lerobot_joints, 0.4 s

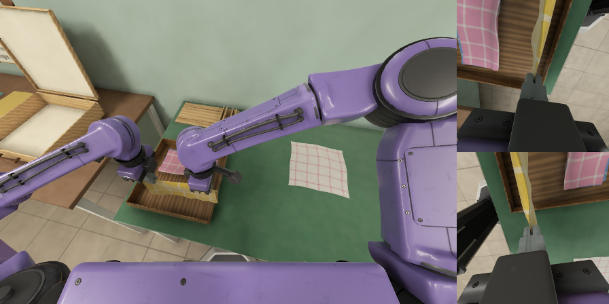R joints 125 3 67 111 -40 -73 32, 329 66 195, 0 0 -100, 99 -16 0, 2. L joints 60 73 123 136 -50 -124 3, 360 247 196, 0 1 -100, -98 18 0, 2. Torso joints 758. Base. Head 0 55. Camera 123 1 683, 57 0 -82, 0 -100 0
{"right_j1.pos": 125.0, "right_j2.pos": 3.4, "right_j3.pos": 66.7, "right_j4.pos": 110.7, "right_j5.pos": -40.3, "right_j6.pos": -72.6, "right_j7.pos": 31.9, "right_grip.pos": 3, "left_j1.pos": 59.9, "left_j2.pos": 73.4, "left_j3.pos": 123.4, "left_j4.pos": 136.4, "left_j5.pos": -49.7, "left_j6.pos": -123.6, "left_j7.pos": 3.2, "left_grip.pos": 2, "t1.pos": 757.8, "forward.pos": 0.0, "left.pos": 0.0, "turn_left.pos": 0.0, "pan.pos": 0.0, "tilt.pos": 55.0}

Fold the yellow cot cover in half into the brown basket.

{"right_j1.pos": 123.4, "right_j2.pos": -10.1, "right_j3.pos": 68.9, "right_j4.pos": 100.7, "right_j5.pos": -39.1, "right_j6.pos": -71.2, "right_j7.pos": 37.6, "right_grip.pos": 4, "left_j1.pos": 59.6, "left_j2.pos": 91.5, "left_j3.pos": 119.8, "left_j4.pos": 138.3, "left_j5.pos": -55.4, "left_j6.pos": -109.0, "left_j7.pos": -19.9, "left_grip.pos": 4, "t1.pos": 758.0, "forward.pos": 0.0, "left.pos": 0.0, "turn_left.pos": 0.0, "pan.pos": 0.0, "tilt.pos": 55.0}
